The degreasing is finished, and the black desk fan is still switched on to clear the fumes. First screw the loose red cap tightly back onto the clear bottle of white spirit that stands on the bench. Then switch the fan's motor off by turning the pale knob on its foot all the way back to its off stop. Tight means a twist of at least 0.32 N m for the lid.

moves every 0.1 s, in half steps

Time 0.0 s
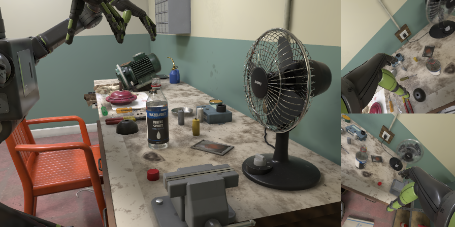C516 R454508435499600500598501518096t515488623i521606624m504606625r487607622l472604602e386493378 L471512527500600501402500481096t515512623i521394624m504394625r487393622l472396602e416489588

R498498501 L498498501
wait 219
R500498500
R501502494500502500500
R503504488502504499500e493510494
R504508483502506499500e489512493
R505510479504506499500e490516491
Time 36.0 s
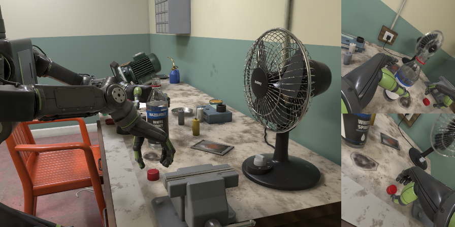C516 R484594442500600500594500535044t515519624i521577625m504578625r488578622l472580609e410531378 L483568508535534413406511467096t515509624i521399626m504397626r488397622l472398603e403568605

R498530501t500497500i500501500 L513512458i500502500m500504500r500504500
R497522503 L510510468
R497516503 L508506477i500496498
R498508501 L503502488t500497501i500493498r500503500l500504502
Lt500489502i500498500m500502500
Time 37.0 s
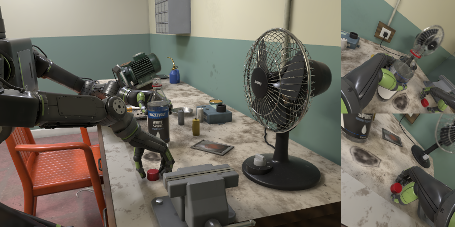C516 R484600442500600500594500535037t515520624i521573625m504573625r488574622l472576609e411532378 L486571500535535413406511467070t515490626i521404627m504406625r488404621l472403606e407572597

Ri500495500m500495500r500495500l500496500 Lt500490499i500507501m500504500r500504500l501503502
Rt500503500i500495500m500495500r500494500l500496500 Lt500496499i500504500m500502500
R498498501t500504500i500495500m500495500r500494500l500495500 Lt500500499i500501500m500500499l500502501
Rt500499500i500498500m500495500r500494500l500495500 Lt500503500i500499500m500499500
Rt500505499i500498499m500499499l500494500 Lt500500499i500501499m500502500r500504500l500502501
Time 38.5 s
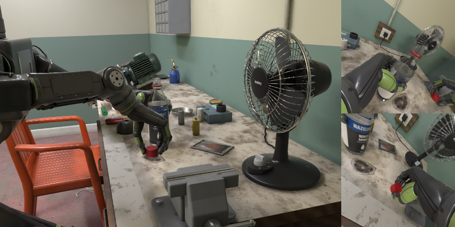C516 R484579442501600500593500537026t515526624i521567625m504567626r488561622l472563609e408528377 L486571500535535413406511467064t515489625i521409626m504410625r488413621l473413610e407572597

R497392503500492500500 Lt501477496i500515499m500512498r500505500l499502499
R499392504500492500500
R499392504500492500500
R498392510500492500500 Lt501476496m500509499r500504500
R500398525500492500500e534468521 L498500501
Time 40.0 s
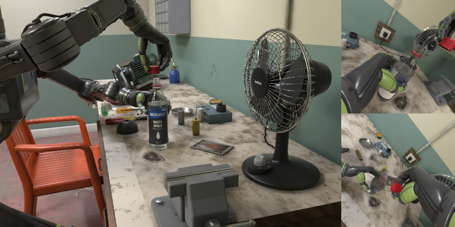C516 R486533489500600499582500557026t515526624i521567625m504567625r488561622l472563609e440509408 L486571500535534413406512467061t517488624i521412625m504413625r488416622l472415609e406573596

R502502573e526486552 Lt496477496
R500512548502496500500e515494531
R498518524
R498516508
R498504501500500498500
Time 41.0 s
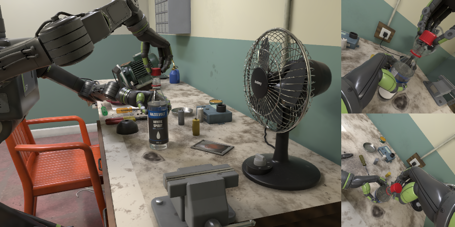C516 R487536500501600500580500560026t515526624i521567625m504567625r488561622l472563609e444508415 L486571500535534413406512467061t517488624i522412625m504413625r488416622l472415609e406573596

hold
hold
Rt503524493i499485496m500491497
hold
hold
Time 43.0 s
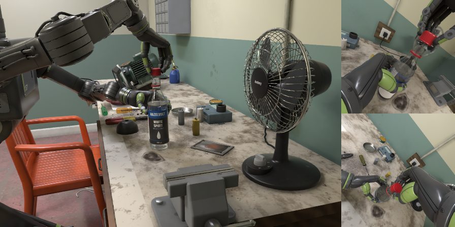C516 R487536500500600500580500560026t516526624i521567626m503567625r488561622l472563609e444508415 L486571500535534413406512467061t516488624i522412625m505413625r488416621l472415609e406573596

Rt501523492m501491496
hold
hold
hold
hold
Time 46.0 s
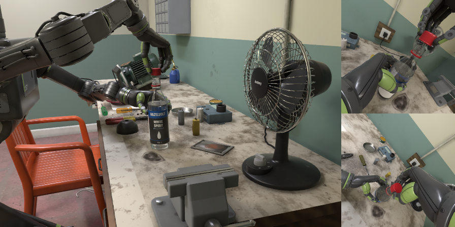C516 R487536500500600500580500560026t515526624i521567626m504567625r488561622l472563609e444508415 L486571500535534413406512467061t515488624i522412625m505412625r488416621l472415609e406572596

hold
hold
hold
hold
hold
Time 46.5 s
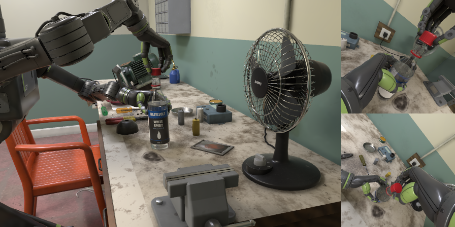C516 R487536500500600500580500560026t515526624i521567626m504567625r488561622l472563609e444508415 L486571500535534413406512467061t515488624i522412625m505412625r488416621l472415609e406572596

hold
Rt502523493i498484495m501491497
hold
hold
hold
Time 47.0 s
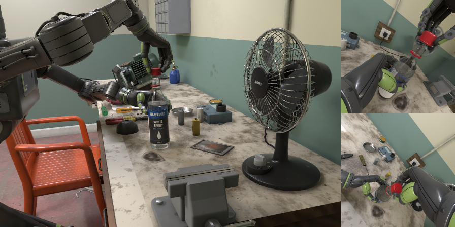C516 R487536500500600500580500560026t515526624i520567626m504567625r488561622l472563609e444508415 L486571500535534413406512467061t515488624i522412625m505412625r488416621l472415609e406572596

hold
hold
hold
hold
hold
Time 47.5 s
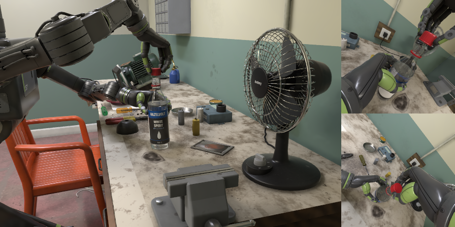C516 R487536500500600500580500560026t515526624i520567626m504567625r488561622l472563609e444508415 L486571500535534413406512467061t515488624i522412625m505412625r488416621l472415609e406572596

hold
hold
Lt498477496i498513500r501504500
hold
hold
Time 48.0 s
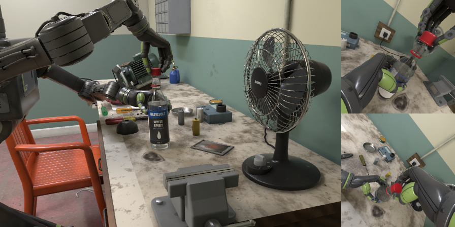C516 R487536500500600500580500560026t515526624i520567626m504567625r488561622l472563609e444508415 L486571500535534413406512467061t515488624i521412625m505412625r489416621l472415609e406572596

hold
R498502501
R496506501
R496508501
R498508501
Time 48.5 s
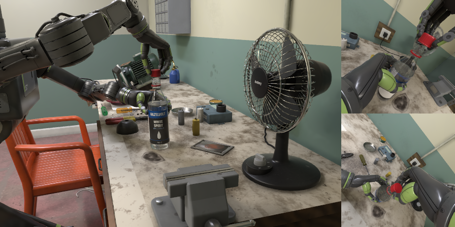C516 R486537500501600500580500560026t515526624i520567626m504567625r488561622l472563609e444509415 L486571500535534413406512467061t516488624i521412625m505412625r489416622l472415609e406572596

R498508500
R498508500
R498506501500490500500
R498506501500478500500
R498508501500474500500t501523493i500484495
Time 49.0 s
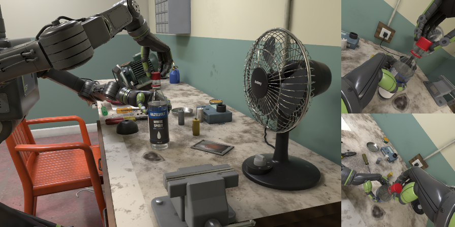C516 R486540500500600500575500566026t515526624i520567626m504567625r488561622l472563609e444511414 L486571500535534413406512467061t516488624i521412625m505412625r489416622l472415609e406572596

R498508500500474500500
R498508501500474500500
R498508501500474500500
R498506501500482500500
R498506501
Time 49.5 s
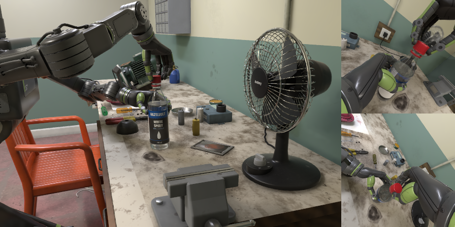C516 R486543500500600500559500581026t515526624i520567626m504567625r488561622l472563609e444515413 L486571500535534413406512467061t516488624i521412625m505412625r489416621l472415609e406572596

R498504501
R498504501
R498506501
R498508501
hold
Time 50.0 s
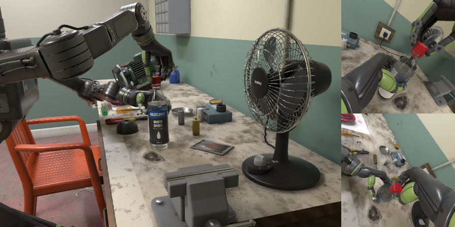C516 R486543500501600500559499581026t514525624i520567625m504567625r488561622l472563609e444515412 L486571500535534413406512467061t516488624i521412625m505412625r489416622l472415609e406572596

hold
hold
R500508502500522500500
R498508500500548502500
R498508500500574502500
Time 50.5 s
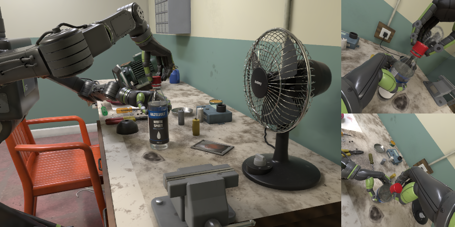C516 R486543500500600501571499570026t514526624i520567625m504567625r488561622l472563609e444514413 L486571500535534413406512467061t516488624i521412626m505412625r489416622l472415609e406572596

R498508501500590502500 L499506504
R500506502500598502500
R500506502500600502500
R498506501500602502500 Lt497477496i500512500m499509499r500504500
R496506501500602502500e512456585
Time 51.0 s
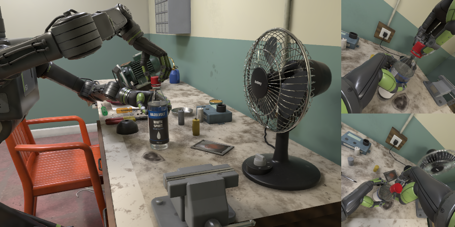C516 R487543500500600501600500490026t514525624i520567625m504567625r488561622l472563609e447505426 L486571500535534413406512467061t516488624i521412626m505413625r489416622l472415609e406573596

R496506501499600504500e496430590
R496506499497596503500t504523493e482420590
R496506499498576501500e479434577
R496506499500554500500t503518495i500489497m500494498e482456555
R496506499500528500500t500506499i500496499m500498500
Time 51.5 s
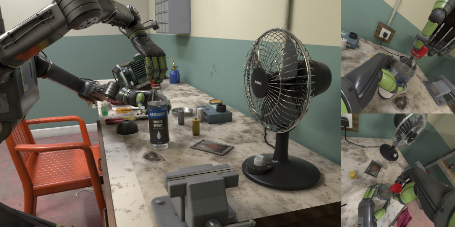C516 R487543500501600501566500425026t516525624i521566625m504567625r488561622l472563609e444488446 L486571500535534413406512467061t515488624i522412626m505413625r488416622l472415609e406573596

R496504499500510502500t498499500i500501500m500501500r500501500l500501500
Rt498497500i499503500m500504500r500504500l500504500
Rt499496500i499505500m500505500r500506500l500506500
R498502500t500492500i500509500m500510501r500511500l499515500
Rt500494500i501508500m500506501r500511500l500512500
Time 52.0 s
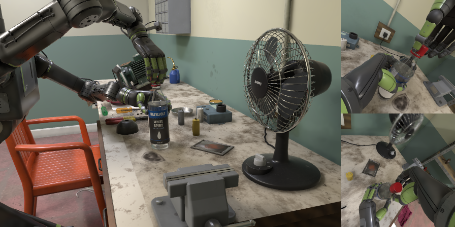C516 R486544500500600500563500422038t514520624i520573625m504573625r488568622l472571610e444488448 L487571500535534413406512467061t515488624i522412626m505412625r488416622l472415609e406573596

Rt501497500i501504500m500503500r500509500
R498498500
Rt501501500i500499500
R498498500500494500500t500498500i500502500m500503500r500503500l501503500
R498498500500464500500
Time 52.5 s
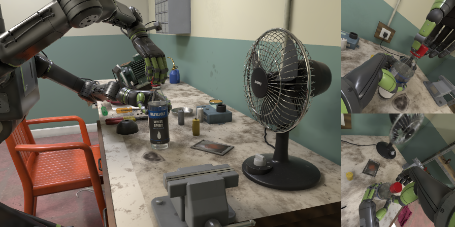C516 R486544500500600500564500423045t515517624i521577625m504577625r488578622l472579610e444488447 L486571500535534413406512467061t515488624i522412626m504412625r488416622l472415609e406573596

R500498500500432498500
R498498500500410498500
R498496500500398498500
R498498500500394500500e487524404
R498498500500394500500
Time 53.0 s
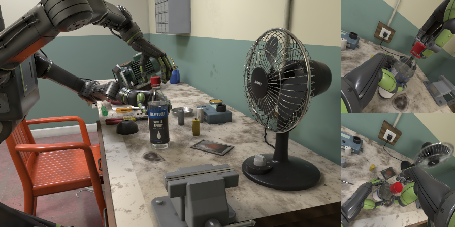C516 R486544500499600500600501495049t515515624i521579625m504579625r488579622l473581610e441491426 L486571500535534413406512467061t515488624i522412626m504412625r488416622l472415609e406572596

R498498500500396498500
R498498500500398498500t500501500r500498500l500498500
R498500500500404498500t500506500i500497500m500499500
R500498500500414498500t500502500i500498500m500498500
R500498502500446500500t500505500i500497500
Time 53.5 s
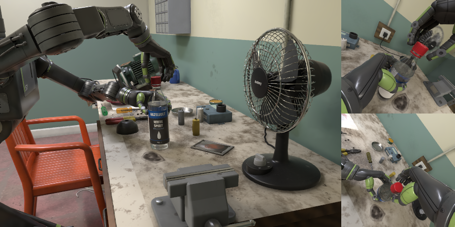C516 R486544500501600500566500575045t515518624i521577625m504578625r488578622l473580610e440503411 L486571500535534413406512467061t515488624i522412626m504412625r488416622l472415609e406572596

R500498502500480500500t500498500i499500500
Ri500501500
Ri500501500
hold
hold
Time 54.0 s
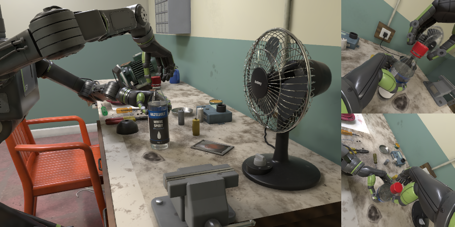C516 R486544500501600500559500581046t515516624i521577625m504577625r488578622l473580610e440505411 L486571500535534413406512467061t516488624i522412626m504412625r488416622l472415609e406572596

hold
R498500501
hold
hold
hold
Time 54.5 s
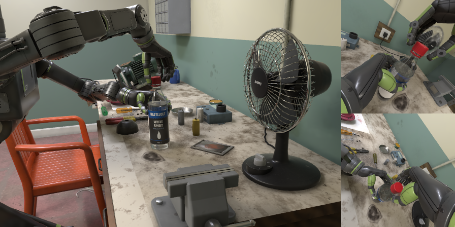C516 R486545500501600500559500581046t515516624i521577625m504577625r488578622l473580610e441505411 L486571500535534413406512467061t516488624i522412626m504412625r488416622l472415609e406572596

hold
hold
hold
R504498501
R506498501t500505500i500495500m500495500r500495500l500497500
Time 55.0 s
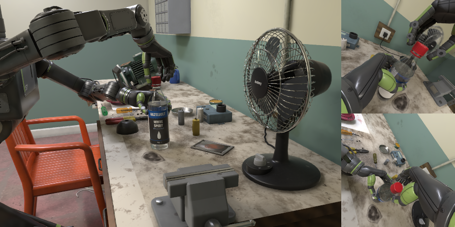C516 R487544500501600500559500581046t515516624i521577625m504577625r488578622l473580610e441505411 L486571500535534413406512467061t516488624i522412626m504412625r488416622l472415609e406572596

R504500501
Rt500505500i500495500m500495500r500494500l500497500
Rt500504500i500495500m500495500r500494500l500496500
Rt500504500i500495500m500495500r500494500
Rt500499500i500495500m500495500r500494500l500496500
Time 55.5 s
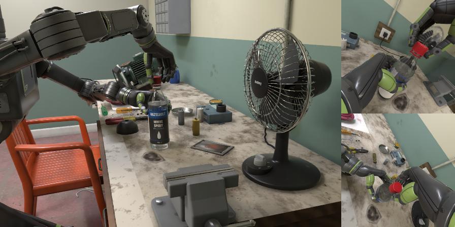C516 R487545500500600500559500581032t515522625i521569625m504569625r488568622l473574610e441505411 L486571500535534413406512467061t516488624i522412626m504412625r488416622l472415609e406572596

Rt500499500i500495500m500495500r500494500l500496500
Ri500500499m500495500r500494500l500496500
Ri500501500m500495500r500494500l500495500
Rm500495500r500494500l500495500
Rt501506499i500498500m500499500r500500499l500494500
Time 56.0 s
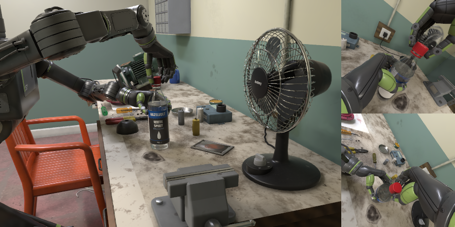C516 R487545500501600500559500581030t515520625i521569626m504562626r488559622l473567610e441505411 L486571500535534413406512467061t515488624i522412626m504413625r488416622l472415609e406572596

Rt501513498i500494499m500499499
R498498501500502500500t501514497i500494498m500498498r500502500
R498498501500522500500t500513497i500494498m500496498e495482503
R498498501500546500500t501515497i499492498m501495498
R497496503500568500500t501517496i499490498m501494498
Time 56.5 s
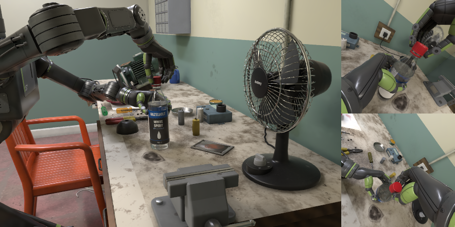C516 R487545499500600500572500570026t515524624i521568625m504563625r488560622l473563610e440502412 L486571500535534413406512467061t516488624i522412626m504413625r488416622l472415609e406572596

R497498503500586500500t501519495i499489497
R498498501502596500500t502521494i500488497m500493497
R498498501500598500500t502524493i500487496m500492497e507452570
R500498502500598500500
R497498503500600500500
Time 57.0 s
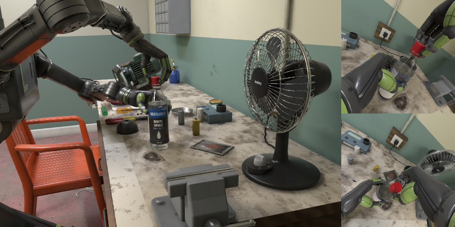C516 R487545499500600500600500492025t515524624i521567625m504563625r488560622l473563610e441490427 L486571500535534413406512467061t516488624i521411626m504412625r488416622l472415609e406572596

R498498501500600502500
R498498501500598502500
R498498501500578500500
R496498501500554500500t502520495i499490498m501494498e499490555
R496498499500530502500t501508498i500496499m500498499 Lt494477496i499513500m501509499
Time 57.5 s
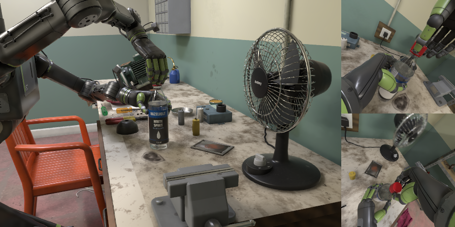C516 R487545499501600500567499425026t514524624i521567625m504563625r488560622l473563610e443487447 L487571500535534413406511467061t517488624i521411626m504413625r488416622l472415609e406572596

Rt500499500i500501500m500501500r500501500l500501500
Rt500497500i500503500m500502500r500503500l500503500
Rt500495500i500505500m500504500r500506500l500506500
Rt501492500i500509500m500513500r500511500l500512500
Rt501495500i500506500m500513500r500511500l500512500
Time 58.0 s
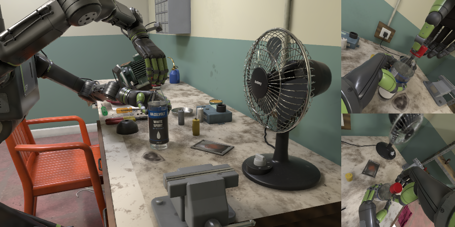C516 R487545499501600500563499422038t514518624i522574625m504570625r488567622l472570610e443487448 L486571500535534413406511467061t516488624i521412626m505413625r488416622l472415609e406572596

Rt501498500m500507500r500510500l500509500
Rt500501500
Rt500501500
R498498500500496500500t500498500i500503500m500502500r500504500l500503500
R500498500500468500500
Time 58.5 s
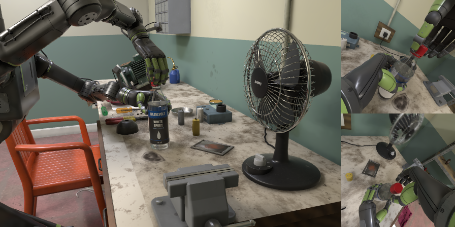C516 R487545499500600500564500423046t515516624i521577625m504577625r488578622l472579610e443487448 L486571500535534413406512467061t516488624i521412626m505413625r488416622l472415609e406573596

R500498500500434500500
R498498500500410498500
R498496500500400498500e488510406
R500496500500394500500
R500498500500394500500
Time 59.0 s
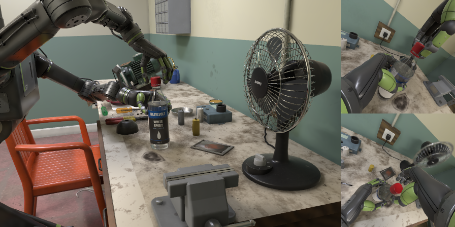C516 R487545500500600500600500493049t515514624i522579625m504579625r488580622l472581610e441489427 L486571500535534413406512467061t515488624i521412626m505412625r488416622l472415609e406572596

R498500500500398500500
R498498500500402498500t500502500i499498500m500498500r500498500
R500498500500406500500t501505500m500499500l500499499
R502498500500412500500t500501500i500499500m500499500l500501499e503544472
R500498502500438498500i500499500l500499500
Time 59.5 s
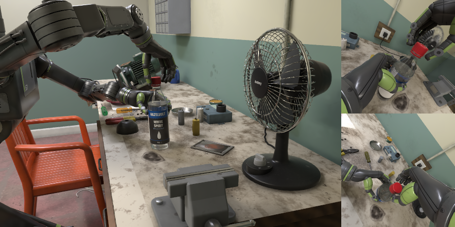C516 R487545500500600500568500573045t515517624i521578625m504578625r488578622l472581609e440501412 L486571500535534413406512467061t515488624i521412626m505412625r488416622l472415609e406572596

R500498502500474498500t500499500
R498498501
hold
hold
hold
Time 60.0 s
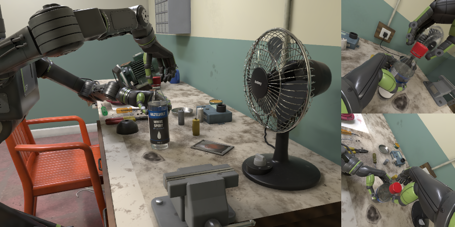C516 R487545500501600500559500581046t515516624i521577625m504578625r488578622l472580609e440503411 L486571500535534413406512467061t515488624i521412626m505412625r488416622l472415609e406573596

hold
hold
hold
hold
hold
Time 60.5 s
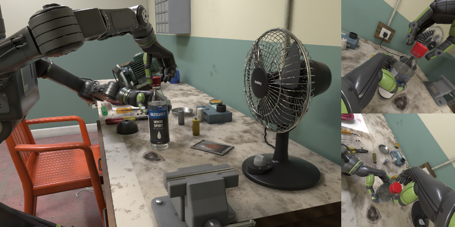C516 R487545500501600500559500581046t515516624i521577625m504578625r488578622l472580609e440503411 L486571500535534413406512467061t515488624i521412626m505412625r488416622l472415609e406573596

R496498501t500505500i500495500m500495500r500495500l500496500
hold
Ri500495500m500495500r500495500l500496500 Lt497477496m499509499
Rt500504500i500495500m500495500r500495500l500496500
Rt500504500i500495500m500495500r500495500l500496500
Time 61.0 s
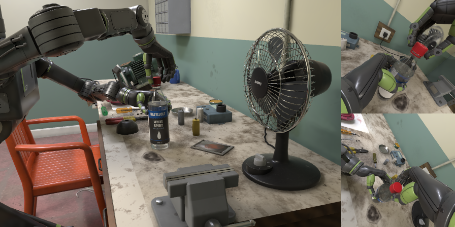C516 R487545500501600500559500581034t515521624i521571625m504571625r488572622l472575609e440503411 L486571500535534413406512467061t515488624i521412626m505412625r488416622l472415609e406573596

Rt500504500i500495500m500495500r500495500l500496500
Rt500499500i500499500m500495500r500495500l500495500
Rm500495500r500495500l500495500
Rm500495500r500494500l500495500
Rt500502500i500498500m500499500l500494500
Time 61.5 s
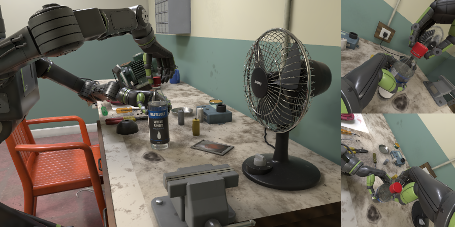C516 R487545500501600500559500581030t515521625i521569626m504564626r488563622l472567610e440503411 L486571500535534413406512467061t515488624i521412626m505412625r488416622l472415609e406573596

Rt501513498i500493499m500498499
Rt502520496i500491498m500497498
R498498501500502500500t502521494i500490497m501495498
R498498501500522500500t502523493i499487496m501494497
R498498501500546500500t502523493i499485496m501493497
